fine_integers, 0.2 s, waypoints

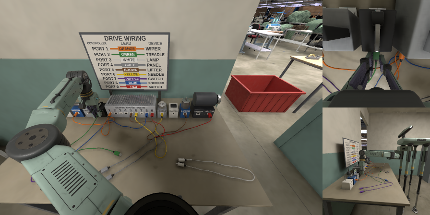R 759 401 56, 3 0 -100, 1 -100 0, 15. Base. Head 0 40. Camera 240 0 543, 77 0 -64, 0 -100 0
75905,40057,5618,31397,82,432,1462,0,0,0,4,6965

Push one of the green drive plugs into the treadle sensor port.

77005,40057,5618,31435,100,687,0,19,2,-3,0,6965
